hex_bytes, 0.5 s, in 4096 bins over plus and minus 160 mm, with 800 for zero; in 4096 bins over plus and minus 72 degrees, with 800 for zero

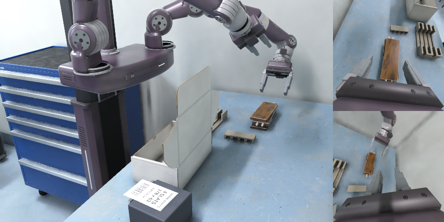R 304 232 1039, 63 61 48, 76 -61 -22, 35. L 418 450 1214, -37 71 -60, -84 1 54, 85. Base. Camera 571, -2 40 92, 100 5 0

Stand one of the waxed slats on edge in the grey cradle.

936390BE98008008009F7800800800800800800188800800800
